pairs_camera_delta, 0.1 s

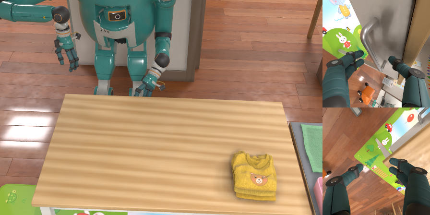R -417 -189 1814, -2 82 58, 74 40 -54, 59, tips 0 -39 145, 12 38 146, -12 38 147. L -109 -21 1903, -49 86 -14, -30 -31 -90, 57, tips 0 37 146, 12 -36 147, -12 -36 147. Base. Camera 1993, 2 -73 -68

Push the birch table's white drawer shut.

R: position x=+0 y=+0 z=+0 grip=+1 thumb thumb_x=+0 thumb_y=+0 thumb_z=+0 index index_x=+0 index_y=+0 index_z=+0 middle middle_x=+0 middle_y=+0 middle_z=+0 | L: position x=+6 y=-11 z=+2 rotation rx=+0.0 ry=+0.0 rz=+0.0 grip=+4 thumb thumb_x=+0 thumb_y=+2 thumb_z=+0 index index_x=+0 index_y=-2 index_z=+0 middle middle_x=+0 middle_y=-2 middle_z=+0 | base forward=+0 left=+0 turn_left=+0.0
